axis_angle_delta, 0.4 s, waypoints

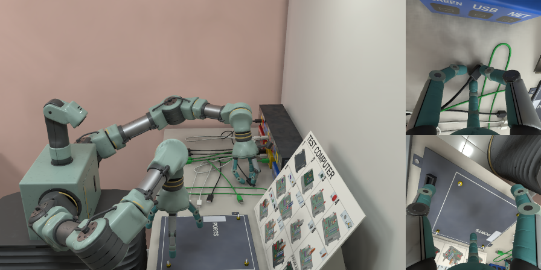R 389 -272 83, 0 0 -100, 0 100 0, 142, tips 0 -82 147, 71 41 147, -71 41 147. L 644 124 19, 14 -19 -97, 56 -79 23, 28, tips 0 22 146, 19 -11 147, -19 -11 147. Base. Camera 446 -1233 805, 2 91 -41, 100 -2 0

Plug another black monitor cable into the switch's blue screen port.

right position: 0.0 0.0 0.0
left position: 0.2 -0.3 -0.3; rotation: -0.84 -0.54 0.03 4.4; gripper: 0.6; thumb: 0.0 -0.6 -0.2; index: -0.8 0.4 -0.3; middle: 0.8 0.4 -0.3
base: 0.0 0.0 0.0
